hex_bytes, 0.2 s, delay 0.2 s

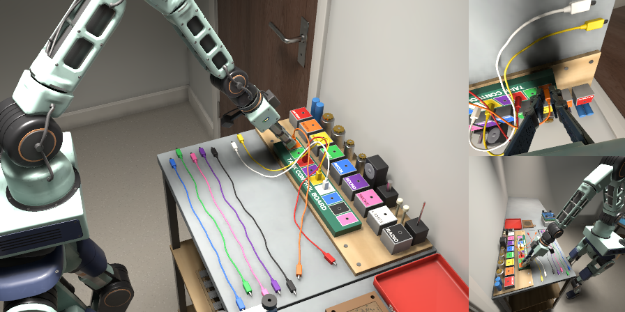R 135 950 1115, 53 82 22, -38 -1 92, 14. Base. Camera 1009, 0 67 74, 100 0 0

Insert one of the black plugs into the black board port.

7F97FA7CA800800800D06800800800
